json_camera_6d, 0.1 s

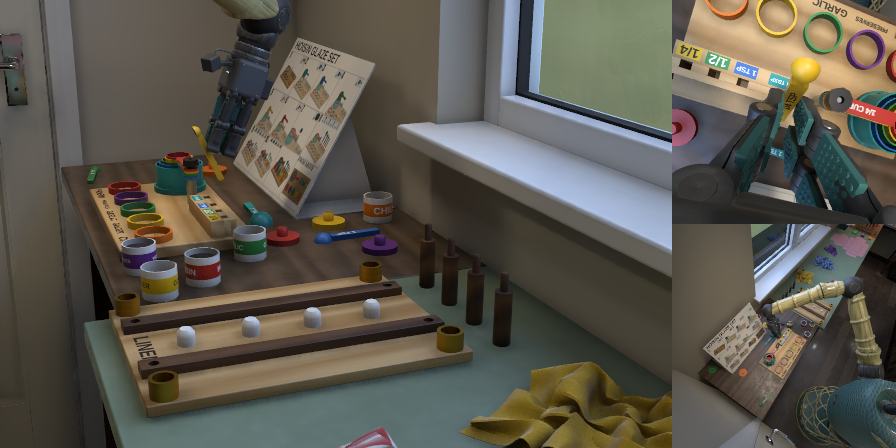R -195 -137 1622, -34 93 16, -38 -29 88, 12. Base. Camera 497, 0 -95 -30
{"arm": {"position": [-0.195, -0.137, 1.622], "rotation": [-0.861, -0.235, -0.451, -0.380, -0.290, 0.878], "gripper": 0.012}, "base": [0.000, 0.000, 0.000]}

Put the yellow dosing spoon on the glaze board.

{"arm": {"position": [-0.175, -0.112, 1.569], "rotation": [-0.788, -0.414, -0.457, -0.372, -0.272, 0.888], "gripper": 0.008}, "base": [0.000, 0.000, 0.000]}
